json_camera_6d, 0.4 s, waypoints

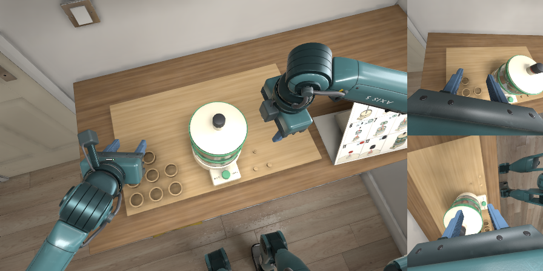R 159 -24 545, 1 35 93, 31 89 -34, 55. L -176 23 556, 3 -42 91, 100 2 -2, 54. Base. Camera 1682, -2 -36 -93
{"right": {"position": [0.159, -0.024, 0.545], "rotation": [0.952, -0.290, 0.098, 0.306, 0.889, -0.341], "gripper": 0.055}, "left": {"position": [-0.176, 0.023, 0.556], "rotation": [0.011, -0.905, -0.425, 0.999, 0.024, -0.024], "gripper": 0.054}, "base": [0.000, 0.000, 0.000]}

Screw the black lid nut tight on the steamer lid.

{"right": {"position": [0.169, -0.022, 0.543], "rotation": [0.952, -0.292, 0.095, 0.307, 0.886, -0.348], "gripper": 0.055}, "left": {"position": [-0.176, 0.023, 0.557], "rotation": [0.011, -0.905, -0.424, 0.999, 0.023, -0.023], "gripper": 0.054}, "base": [0.000, 0.000, 0.000]}
